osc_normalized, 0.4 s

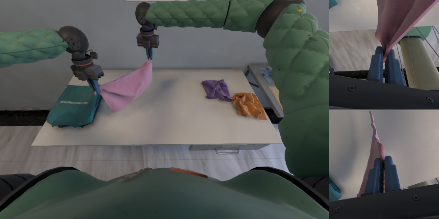R 788 90 1157, 0 -1 -100, -18 -98 1, 5. L 519 323 1159, -23 0 -97, -27 -96 6, 5. Base. Head 0 56. Camera 136 5 1578, 55 0 -83, 0 -100 0

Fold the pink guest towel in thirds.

[0.105, 0.340, -0.121, 0.011, 0.014, 0.374, 0.96, -0.174, -0.114, -0.123, 0.117, 0.127, 0.340, 0.93, 0.000, 0.000, 0.000, 0.000, 0.000]
